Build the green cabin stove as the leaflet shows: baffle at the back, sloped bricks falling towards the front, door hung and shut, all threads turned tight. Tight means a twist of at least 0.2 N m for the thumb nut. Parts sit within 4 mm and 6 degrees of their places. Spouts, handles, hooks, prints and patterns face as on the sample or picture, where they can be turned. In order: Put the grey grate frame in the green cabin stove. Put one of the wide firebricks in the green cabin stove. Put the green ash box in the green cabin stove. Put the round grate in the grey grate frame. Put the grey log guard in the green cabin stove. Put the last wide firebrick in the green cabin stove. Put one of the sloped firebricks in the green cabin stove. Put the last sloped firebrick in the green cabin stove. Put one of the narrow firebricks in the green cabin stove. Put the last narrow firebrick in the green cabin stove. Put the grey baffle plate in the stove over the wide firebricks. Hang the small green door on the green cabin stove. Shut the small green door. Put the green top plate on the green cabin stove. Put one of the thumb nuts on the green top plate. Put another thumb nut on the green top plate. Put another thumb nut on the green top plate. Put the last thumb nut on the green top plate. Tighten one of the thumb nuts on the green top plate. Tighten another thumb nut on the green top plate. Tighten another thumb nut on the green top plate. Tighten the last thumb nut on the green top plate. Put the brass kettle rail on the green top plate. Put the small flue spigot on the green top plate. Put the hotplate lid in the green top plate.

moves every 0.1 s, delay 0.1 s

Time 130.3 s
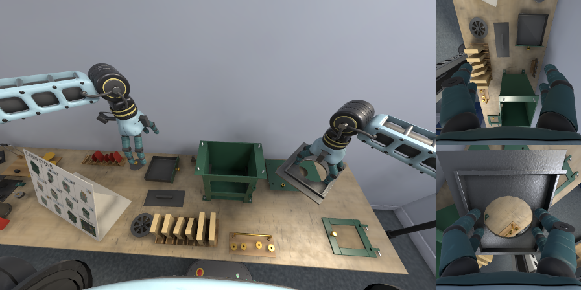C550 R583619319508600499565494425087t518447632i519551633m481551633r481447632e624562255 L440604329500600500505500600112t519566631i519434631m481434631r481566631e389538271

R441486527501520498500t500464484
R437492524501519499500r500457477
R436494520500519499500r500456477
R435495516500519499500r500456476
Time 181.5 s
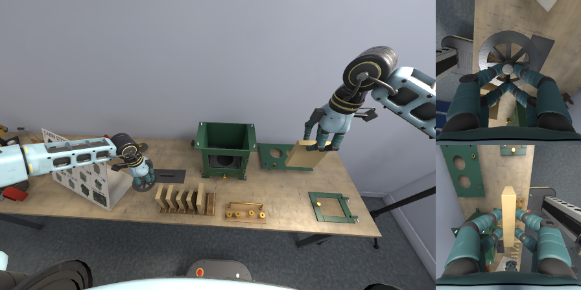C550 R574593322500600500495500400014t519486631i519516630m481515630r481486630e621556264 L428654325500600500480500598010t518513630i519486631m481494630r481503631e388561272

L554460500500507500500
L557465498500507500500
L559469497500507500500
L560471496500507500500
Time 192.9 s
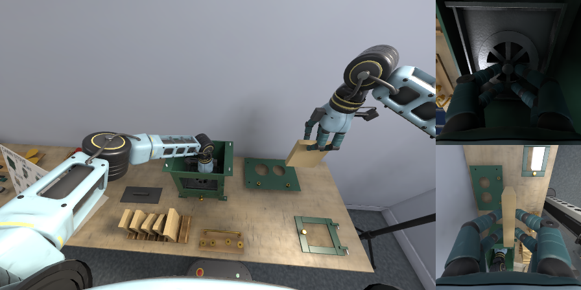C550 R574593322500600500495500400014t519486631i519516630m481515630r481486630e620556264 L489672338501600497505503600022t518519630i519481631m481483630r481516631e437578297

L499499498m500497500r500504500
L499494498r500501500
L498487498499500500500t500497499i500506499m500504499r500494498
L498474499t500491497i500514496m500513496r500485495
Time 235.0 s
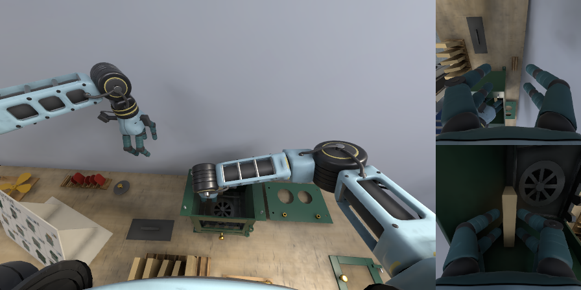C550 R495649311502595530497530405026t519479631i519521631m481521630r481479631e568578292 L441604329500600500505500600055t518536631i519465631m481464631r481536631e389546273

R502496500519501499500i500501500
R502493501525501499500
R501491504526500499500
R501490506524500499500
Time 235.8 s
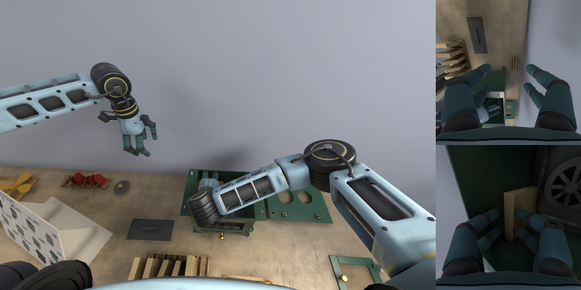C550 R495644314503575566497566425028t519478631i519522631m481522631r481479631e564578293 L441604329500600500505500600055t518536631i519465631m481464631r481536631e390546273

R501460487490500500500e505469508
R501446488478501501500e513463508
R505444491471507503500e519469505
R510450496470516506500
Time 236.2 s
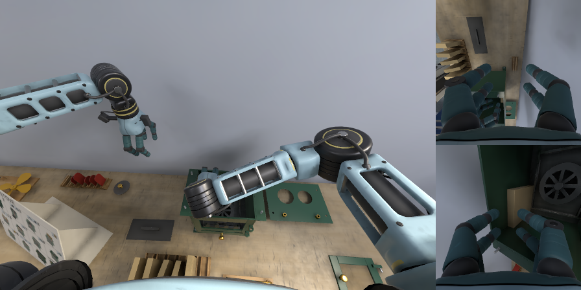C550 R495634311503581558496559419028t519478631i519522631m481522631r481479631e566570295 L441604329500600500505500600055t518536631i519465631m481464631r481536631e389546273

R518464501475526507500
R523478506481534507500
R526489508486539506500
R528495509490541505500
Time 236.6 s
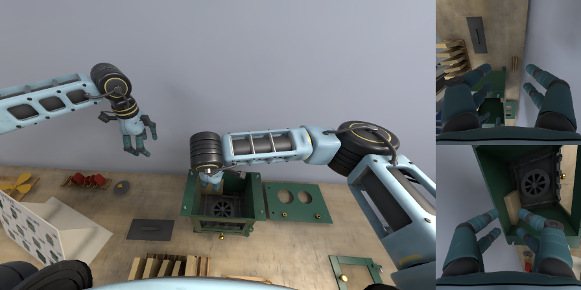C550 R501620311508596527464528411028t519478631i519522631m481522631r481479631e573566295 L441604329500600500505500600055t518536631i519465631m481464631r481536631e389546273

R528498509492542506500
R529498510493542506500
R529498510494541507500
R529498510495541508500
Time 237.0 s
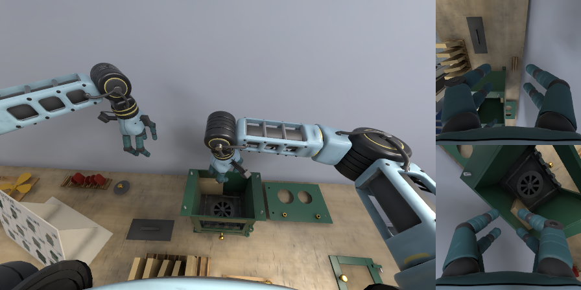C550 R511619314511599512424516437028t519478631i519522631m481522631r481479631e579569293 L441604329500600500505500600055t518536631i519465631m481464631r481536631e389546273

R529499509496541508500
R529499509496540508500
R525499508497536507500
R521499507498530506500
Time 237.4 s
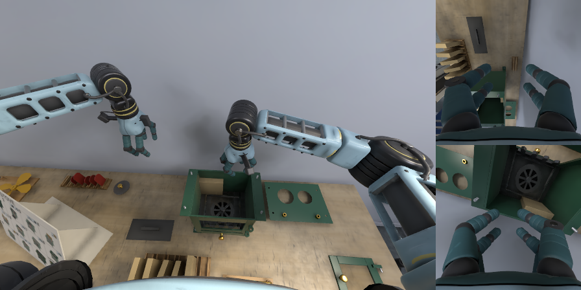C550 R520619318505600502402505480028t519478631i519522631m481522631r481479631e588571289 L441604329500600500505500600055t518536631i519465631m481464631r481536631e389546273

R514499504498520504500
R508499502499511502500
R503499500
hold
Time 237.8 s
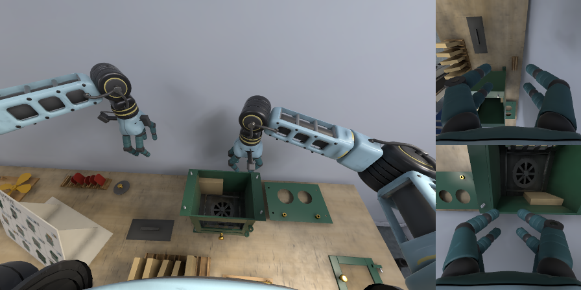C550 R524619320500600500400500502028t519478631i519522631m481522631r481479631e593573287 L441604329500600500505500600055t518536631i519465631m481464631r481536631e389546273

hold
B499501500
B494504500
B486510500
B476517500
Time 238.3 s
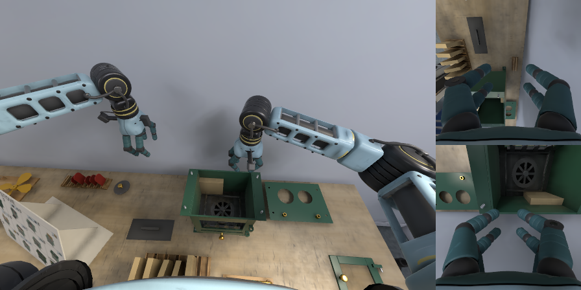C550 R524619319500600500400500503028t519478631i519522631m481522631r481479631e592573286 L441604329500600500505500600055t518536631i519465631m481464631r481536631e388546272

B466523500
B459528500
B453532500
B449535500
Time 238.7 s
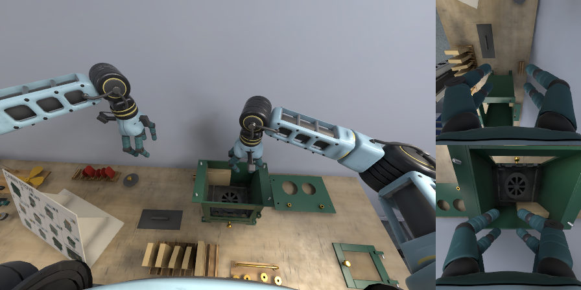C550 R524619319500600500400500503028t519478631i519522631m481522631r481479631e592573286 L441604328500600500505500600055t518536631i519465631m481464631r481536631e388546271

B447537500
B447537500
B448535500
B451533500
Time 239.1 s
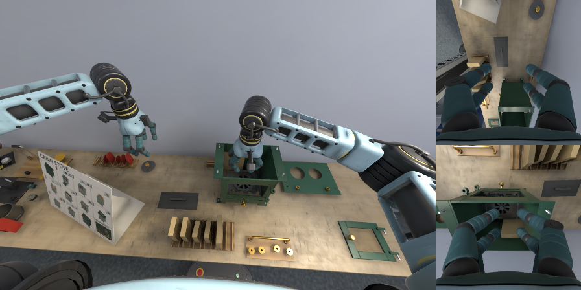C550 R524619320500600500400500503028t519478631i519522631m481522631r481479631e593573287 L441604329500600500505500600055t518536631i519465631m481464631r481536631e389546273

B457530500
B464526500
B471520500
B480514500
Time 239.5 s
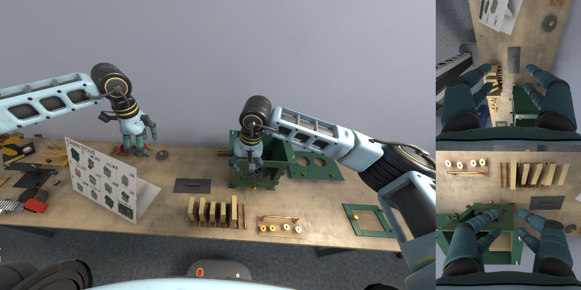C550 R525618320500600500400500503028t519478631i519522631m481522631r481479631e594573288 L441604330500600500505500600055t518536631i519465631m481464631r481536631e390546275

B490507500
hold
hold
hold
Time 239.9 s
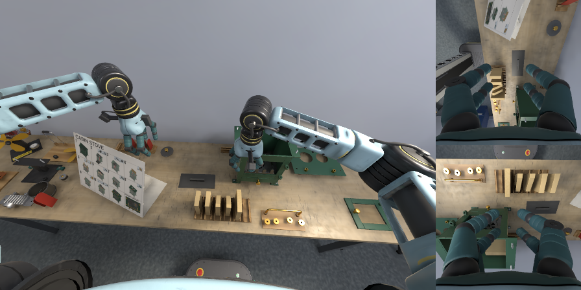C550 R525619320500600500400500503028t519478631i519522631m481522631r481479631e594573288 L442604330500600500505500600055t518536631i519465631m481464631r481536631e391546274

hold
hold
R498516489
R499536482
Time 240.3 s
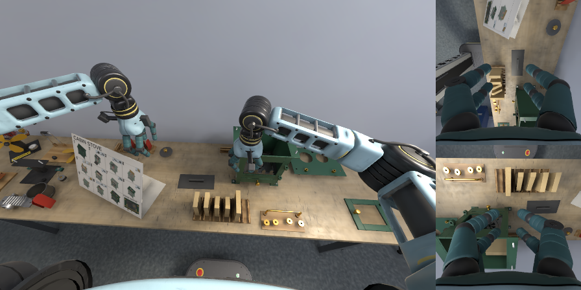C550 R524619319500600500400500503028t519478631i519522631m481522631r481479631e593573286 L441604329500600500505500600055t518536631i519465631m481464631r481536631e389546272

R499553476
R499558473
R498560472
R497559473500501500500
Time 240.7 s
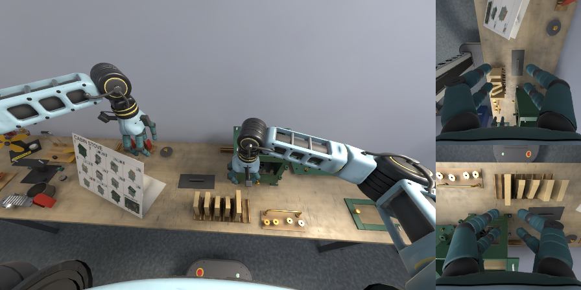C550 R524634313500600500400501503028t519478631i519522631m481522631r481479631e594579283 L441604329500600500505500600055t518536631i519465631m481464631r481536631e389546273

R498552480
R499542488
R500527494501500501500
hold
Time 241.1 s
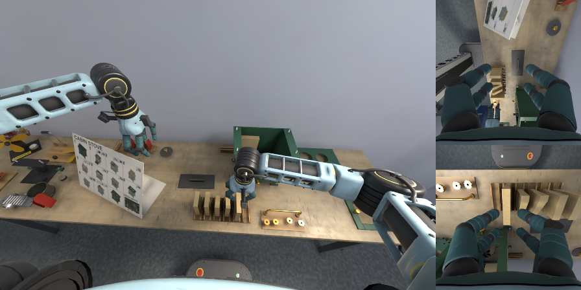C550 R523652306501600500400501504028t519478631i519522631m481522631r481479631e594588280 L441604329500600500505500600055t518536631i519465631m481464631r481536631e389546273

hold
hold
hold
hold
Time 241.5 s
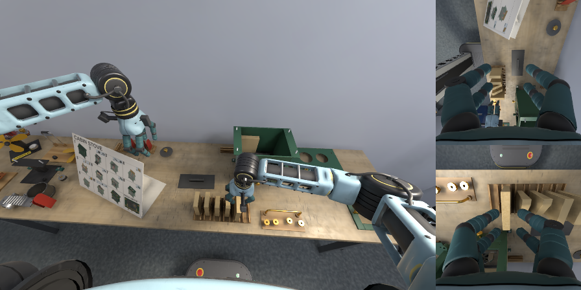C550 R523656306500600500400500504028t519478631i519522631m481522631r481479631e594589279 L441604329500600500505500600055t518536631i519465631m481464631r481536631e389546273

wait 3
R500499500
hold
hold
R501500499
R501500499
hold
hold
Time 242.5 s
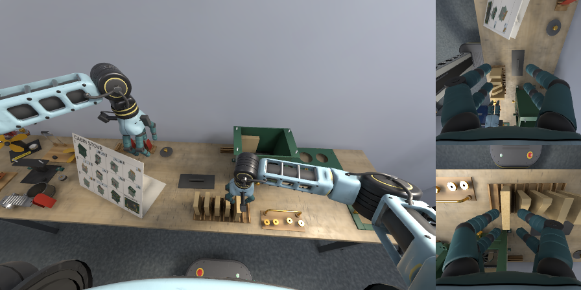C550 R523656306500600500400500504028t519478631i519522631m481522631r481479631e594589279 L441604329500600500505500600055t518536631i519465631m481464631r481536631e389546273

R503513500
R506525501
R506530501
R504527500
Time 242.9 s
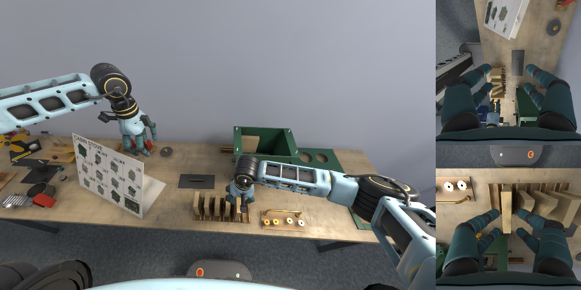C550 R524661306500600500400500504028t519478631i519522631m481522631r481479631e593590278 L441604329500600500505500600055t518536631i519465631m481464631r481536631e389546273

R502522500
R501518499
R501512499
R501506499
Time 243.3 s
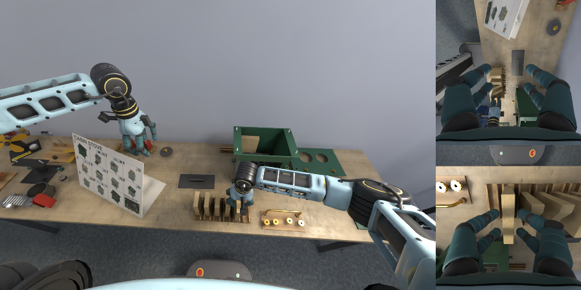C550 R524669306500600500400500504028t519478631i519522631m481522631r481479631e592593277 L441604329500600500505500600055t518536631i519465631m481464631r481536631e389546273

hold
hold
hold
Rt500505500i500496500m500491500r500504500
hold
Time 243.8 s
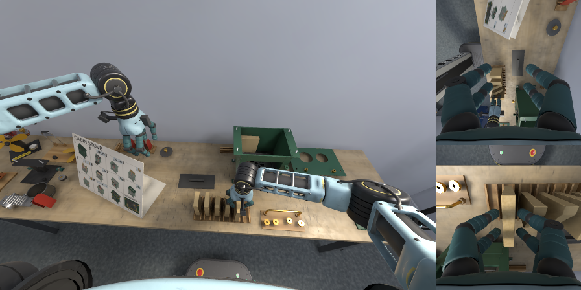C550 R524670307500600500400500504028t519478631i519522631m481522631r481479631e592594277 L441604329500600500505500600055t518536631i519465631m481464631r481536631e389546273

Rt500505500i500496500m500496500
Rt500505500i500496500m500496500r500504500
Rt500500499i500496500m500501500r500504500
Rt500499500i500496500r500501500
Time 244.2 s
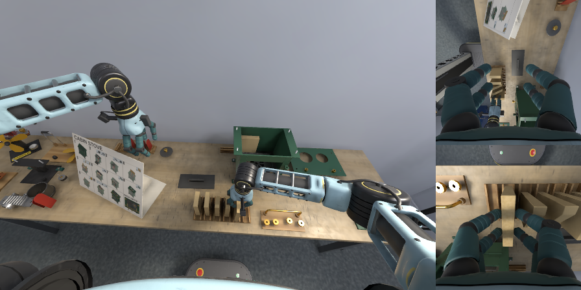C550 R524670307500600500400500504018t519483631i519518631m481516631r481482631e592594277 L441604329500600500505500600055t518536631i519465631m481464631r481536631e389546273

Rt500511496i500485494m500484494r500514495
Rt500522491i500471485m500469484r500529485
Rt500529484i500462474m500460473r500539474
Rt500526486i500463476m500463476r500537476
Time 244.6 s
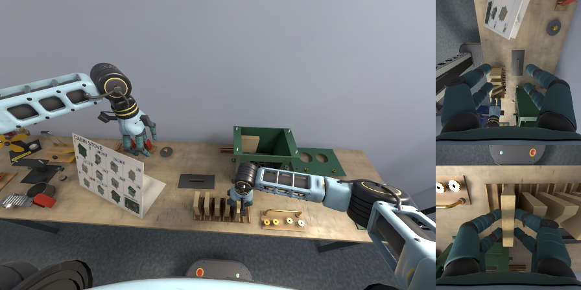C550 R524670307500600500400500504014t519485631i519515631m481515631r481484631e592594277 L441604329500600500505500600055t518536631i519465631m481464631r481536631e389546273

R500496499t500524487i500466478m500465477r500534478
R500491499t500523488i500467480m500466479r500533480e501494504
R501483499t500522489i500468481m500467480r500532481
R501475499
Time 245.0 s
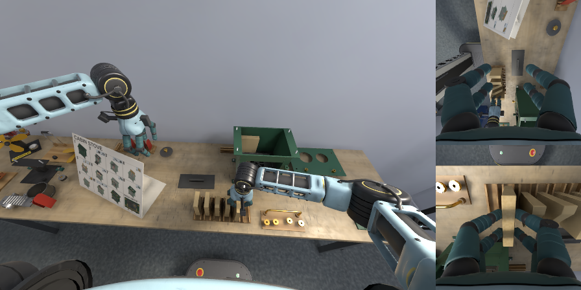C550 R524669306500600500400500504013t519486630i519515631m481515631r481485630e592593277 L441604329500600500505500600055t518536631i519465631m481464631r481536631e389546273

R502464501500497499500
R504452504500492498500m500468481r500531482
R506444507501487497500t500521489i500469481
R509441510501482497500i500469482
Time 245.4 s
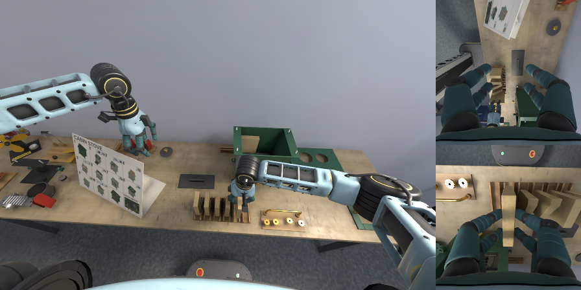C550 R525658307501600501400501501013t519486630i519515631m481515631r481485630e594588279 L441604329500600500505500600055t518536631i519465631m481464631r481536631e389546273

R511441512501478496500
R511441514502476495500
R511441514502476495500i500468481
R511441514502476495500
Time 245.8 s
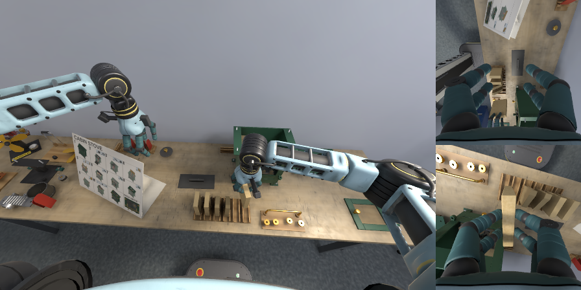C550 R528638311504600503403505477013t519486630i519515631m481515631r481485630e597579282 L441604329500600500505500600055t518536631i519465631m481464631r481536631e389546273

R511441514501476495500
R512441514501476495500e502467507
R512442514502476495500
R513444516502477495500e503462504
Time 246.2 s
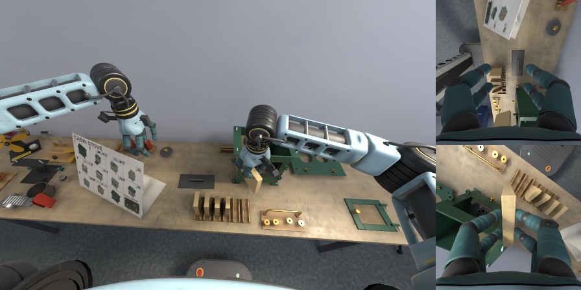C550 R532617317508599507414511451013t519486630i519515631m481515631r481485630e598569285 L441604329500600500505500600055t518536631i519465631m481464631r481536631e389546273

R515450518502477496500e505462501
R518456523502477496500
R522465528503477496500m500467480 L501499499
R526475533504476496500
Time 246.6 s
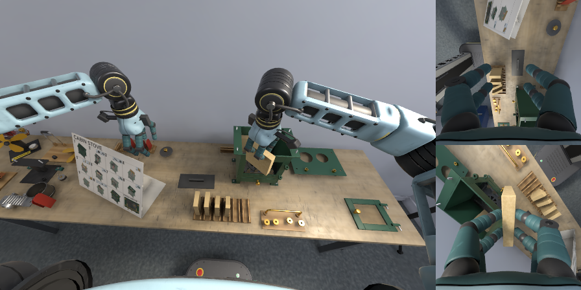C550 R536599324510599512431516429013t519486630i519515631m481515631r481485630e600556285 L441604329500600500505500600055t518536631i519465631m481464631r481536631e389546273

R531485539504476497500
R534493543504476498500
R536499546505477498500
R537504547505477498500
